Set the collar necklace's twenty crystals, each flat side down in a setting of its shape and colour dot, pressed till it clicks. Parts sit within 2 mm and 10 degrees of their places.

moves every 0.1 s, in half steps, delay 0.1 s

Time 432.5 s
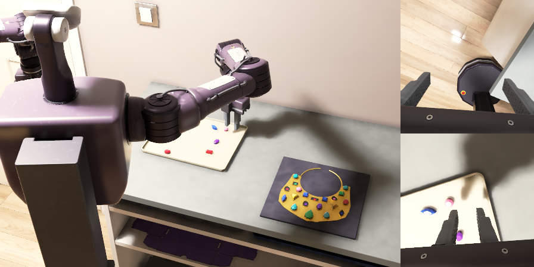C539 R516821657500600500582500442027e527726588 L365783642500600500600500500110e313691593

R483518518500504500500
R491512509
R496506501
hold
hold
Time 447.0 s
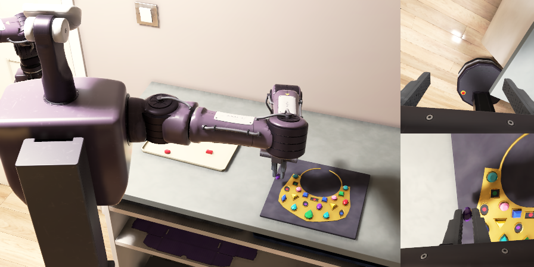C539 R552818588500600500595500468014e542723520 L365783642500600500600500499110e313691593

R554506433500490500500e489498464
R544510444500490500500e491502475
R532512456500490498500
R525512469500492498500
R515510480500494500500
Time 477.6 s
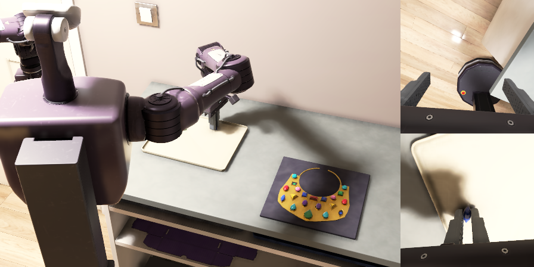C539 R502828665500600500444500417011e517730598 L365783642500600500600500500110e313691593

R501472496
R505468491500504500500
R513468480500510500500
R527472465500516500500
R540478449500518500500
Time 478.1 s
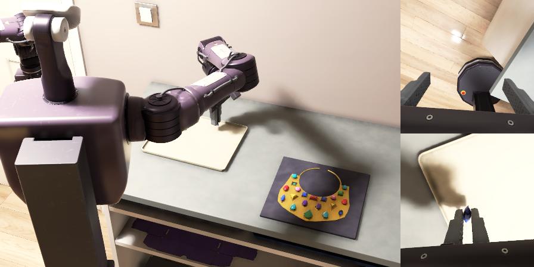C539 R504821662500600500440500420011e520727595 L365783642500600500600500499110e313691593

R554486433500520500500
R563492424500522500500
R566496418500522502500e548490430
R566498418500520502500
R564498418500520500500
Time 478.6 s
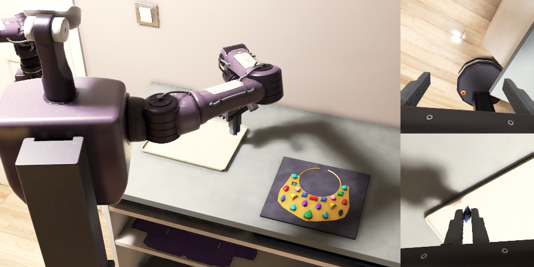C539 R521818643500600500425500433011e535724577 L365783642500600500600500499110e313691593

R564498418498522500500
R566498418498522500500
R566498418500520500500
R566498420500520500500
R566498420500522500500
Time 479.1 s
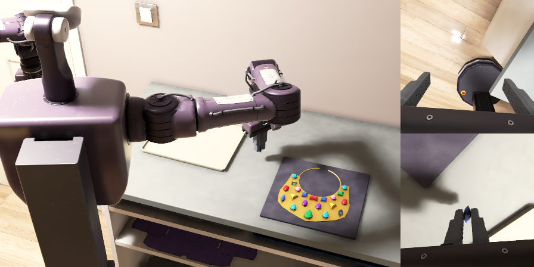C539 R540818621500600500413500450011e543724554 L365783642500600500600500499110e313691593

R564498418500522500500
R564498418500520498500
R566498420498520498500
R566498420498522500500e495500447
R566498420500522500500e493502447 Le503504505
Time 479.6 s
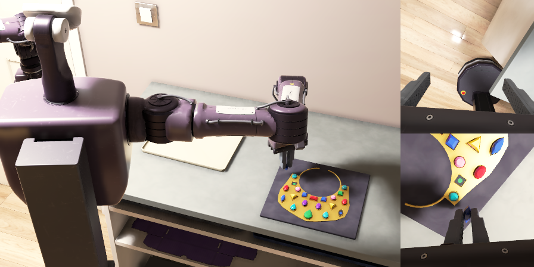C539 R559818599500600500405500468011e544722533 L365783642500600500600500499110e313691593

R566498420500522500500e491500452
R566498420500522500500e493496461
R564500418500520498500e491498462
R564500420500520498500e494498469
R564502420500522500500e495500479
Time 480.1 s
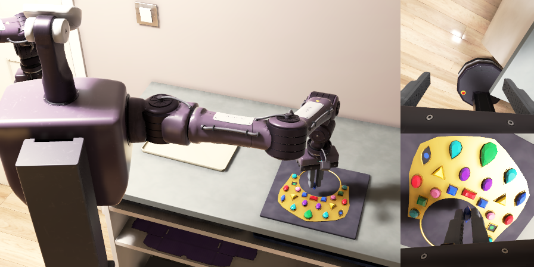C539 R577819577500600500401500489011e542722519 L365783642500600500600500499110e313691593

R556506429500522500500
R549508440500520498500
R537510455500518498500
R525512467500518500500
R515510480500512500500
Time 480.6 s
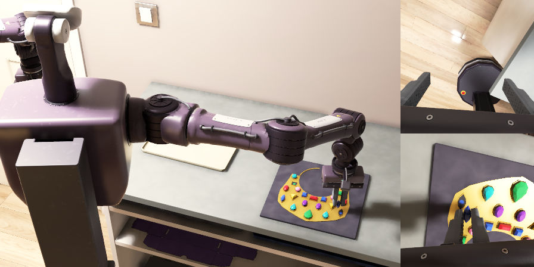C539 R591821561500600500400500508011e540722515 L365783642500600500600500499110e313691593

R506508489500508500500
R501504494
hold
hold
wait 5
R494506499500502500500
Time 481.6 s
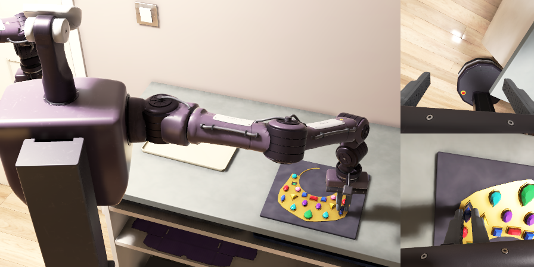C539 R593823559500600500401500513011e541722516 L365783642500600500600500500110e313691593

R494512499
R496510497
R496506497
R498504498
R498504498
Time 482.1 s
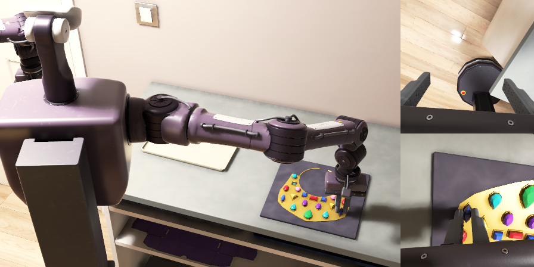C539 R592826559500600500401500514011e541723517 L365783642500600500600500499110e313691593

R498506498
R498512498
R498516498
R498518498
R498518498500500500500
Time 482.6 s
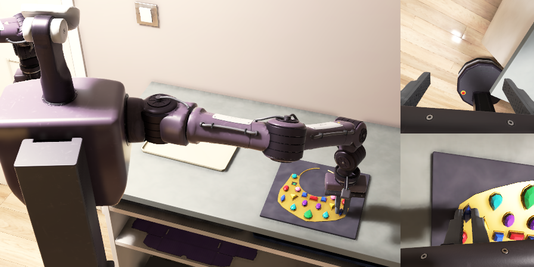C539 R593826559500600500401500515011e541723518 L365783642500600500600500499110e313691593

R498516498
R498510498
R498502498
R498496498
R496492497
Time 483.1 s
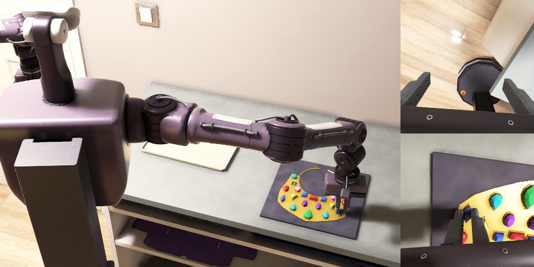C539 R593826559500600500401500515011e541723518 L365783642500600500600500500110e313691593

R496492497
hold
hold
hold
hold
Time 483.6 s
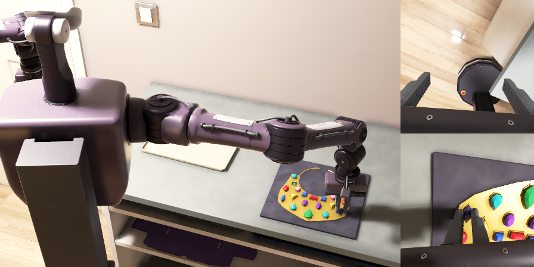C539 R593826559501600500401501515011e541723517 L365783642500600500600500500110e313691593

R498500500
R496502497500500500510
R496500497500500500505
hold
hold
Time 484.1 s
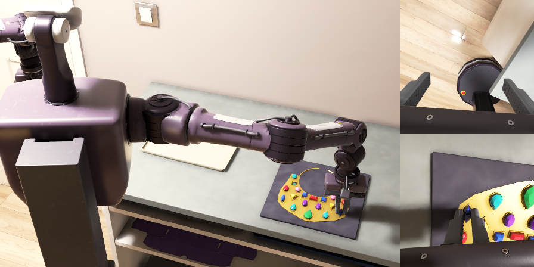C539 R592826559500600500401500515011e541723517 L365783642500600500600500499110e313691593

hold
hold
R498496498
R498486498
R496476499
R489472505500498500500
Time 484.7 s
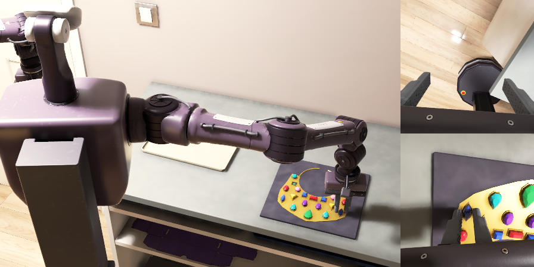C539 R592825559500600500401500515016e541722517 L365783642500600500600500500110e313691593

R482474514500498500509
R466478527500496500500
R450482541500494500500e499506496
R435486558500494500500
R424490568500494500500e506492517
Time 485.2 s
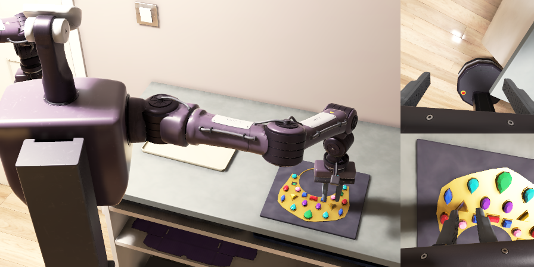C539 R584819567500600500401500511025e540722514 L365783642500600500600500499110e313691593

R417496571500494500500
R417500571500494502500
R417500571502494502500
R419496571502494500500
R417496571500494500500
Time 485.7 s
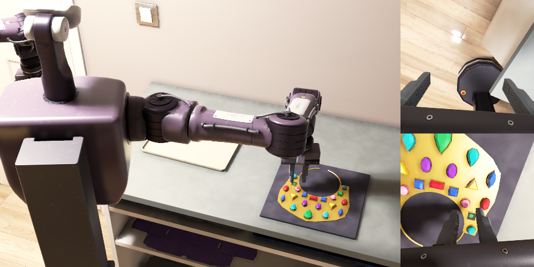C539 R561818587500600500400500505025e542721520 L365783642500600500600500499110e313691593

R417498571500494500500
R417498571500494500500
R420498569500494500500
R420498569500494500500
R419498571502494500500
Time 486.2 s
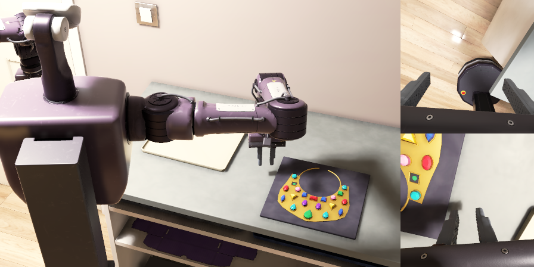C539 R539818607501600500400501500025e544722537 L365783642500600500600500499110e313691593

R417498571502494502500
R417498571500494502500
R419498571500494500500
R417498571500494500500e472502597
R418498569500494500500e464498596
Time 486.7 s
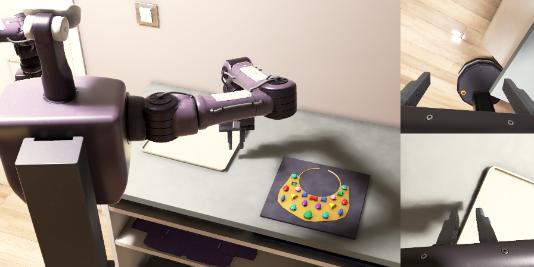C539 R517819628500600500400500494025e541724560 L365783642500600500600500500110e313691593

R419494571502494498500
R420496569502494500500
R420498569500494500500
R420502569500494500500
R420506569502494500500e428502583
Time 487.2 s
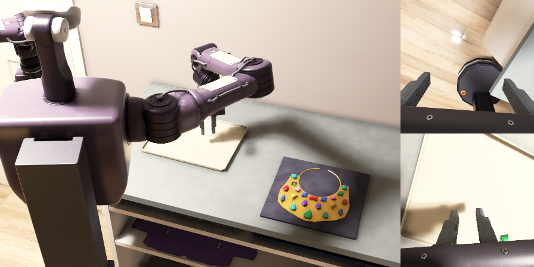C539 R495818648500600499401500488025e529725585 L365783642500600500600500500110e313691593

R429510563502494500500e427498571
R440512552502494500500
R455516536500494500500
R468518526500494500500
R482516516
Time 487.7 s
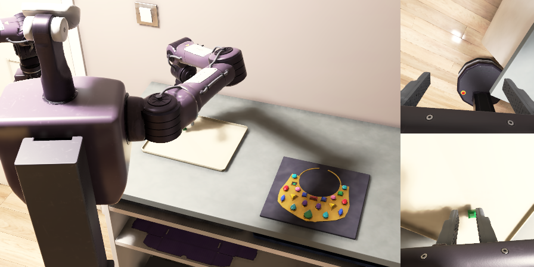C539 R478823663500600499401500483025e512726602 L365783642500600500600500500110e313691593

R491514507502498500500
R496508501
hold
hold
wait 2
R503498496
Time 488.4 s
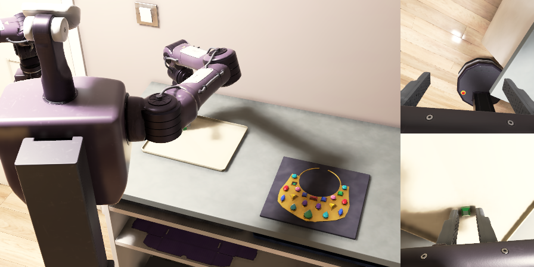C539 R476825665500600500402500481025e508728604 L365783642500600500600500500110e313691593

hold
hold
hold
R500504498
R502512498
R500512498
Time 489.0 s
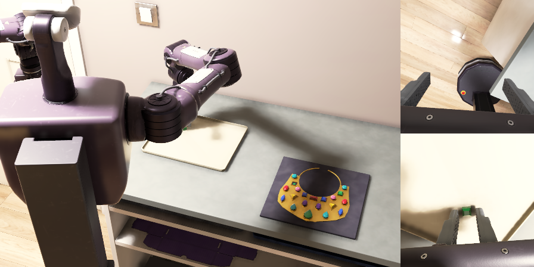C539 R476826665500600500402500481025e508728604 L365783642500600500600500499110e313691593

R500508498
hold
hold
R499498496500500500475
hold
R500498498
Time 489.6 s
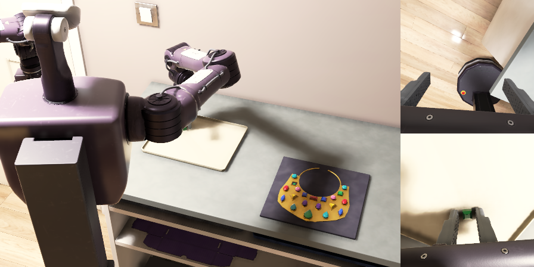C539 R476828665500600500402500481025e508729604 L365783642500600500600500499110e313691593

hold
hold
hold
R498496498
R498486498
R501474496
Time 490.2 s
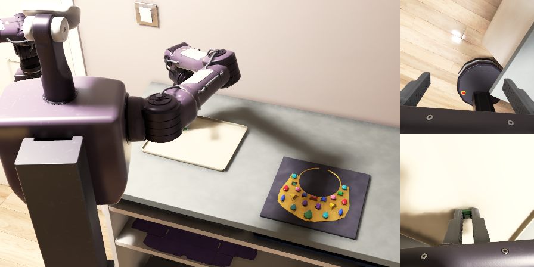C539 R476828665500600500402500481013e508729604 L365783642500600500600500499110e313691593

R507468491500502500500
R517468482500506500500
R532472470500510500500
R546478458500512500500
R562484444500512500500
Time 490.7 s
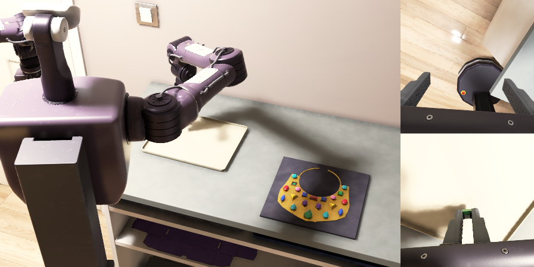C539 R480820662500600500401500485013e514726600 L365783642500600500600500499110e313691593

R574490436500512500500e560488444
R576496432500512500500
R577498430498512500500
R577498430498512500500
R576498432500512500500
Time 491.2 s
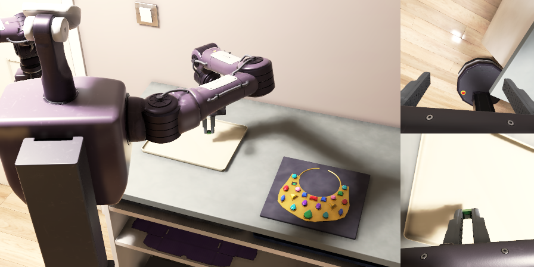C539 R500818645500600500400500497013e531724583 L365783642500600500600500499110e313691593

R574500432500512500500
R574500432500514500500
R574498432500512500500
R574498432500512500500
R576498432498512500500
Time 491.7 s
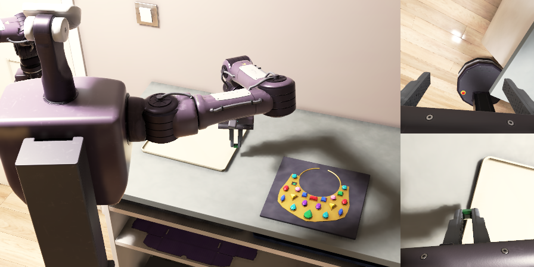C539 R521818626500600501400500509013e542724560 L365783642500600500600500499110e313691593

R576498432498512500500
R576498432500512498500
R574498432500512498500
R574500432500514500500
R572504433500514500500e497502449
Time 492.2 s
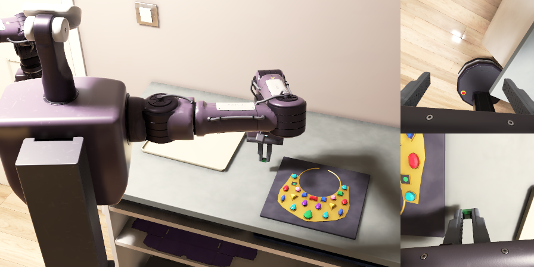C539 R543818608500600500402500521013e544723539 L365783642500600500600500499110e313691593

R565506442500512500500e494508459
R553508451500512498500
R542510461500512498500
R530512472500510500500
R517512482500506500500
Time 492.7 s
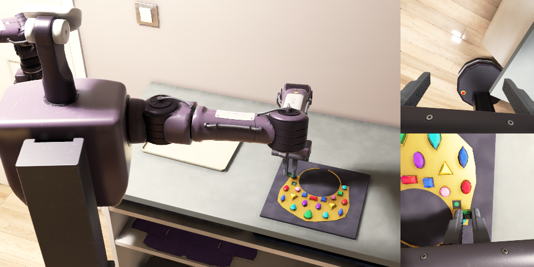C539 R560821593500600500405500533013e543723527 L365783642500600500600500499110e313692593

R508508489500504498500
R503504492
hold
hold
hold
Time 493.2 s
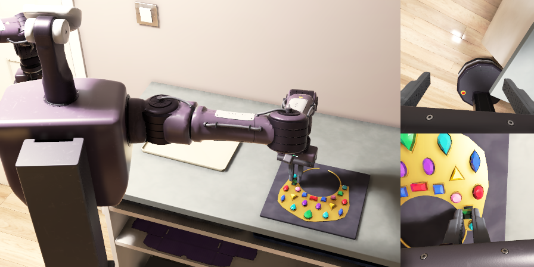C539 R563823591501600500407500536013e543723526 L365783642500600500600500499110e313692593

hold
hold
R496496501
hold
R496498499
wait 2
R498506498
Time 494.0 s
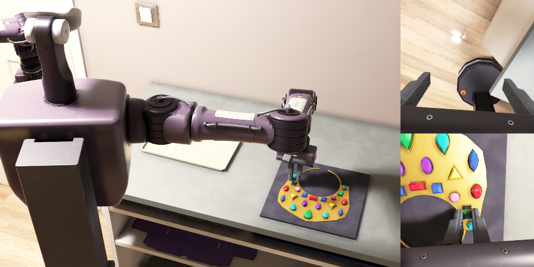C539 R562823591501600500407500536013e543723526 L365783642500600500600500499110e313692593

R501512496500502502500
R501510496
R498506498
R498504498
R498504498
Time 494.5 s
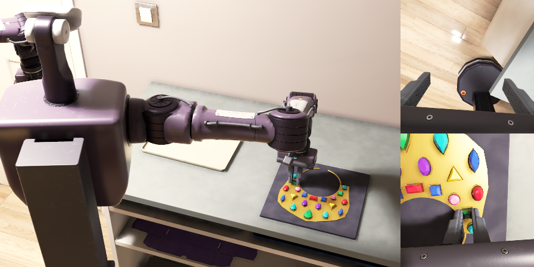C539 R563826591499600500407500537013e543723527 L365783642500600500600500499110e313692593

R498508498
R498512498
R498516498
R498518498
R498518498
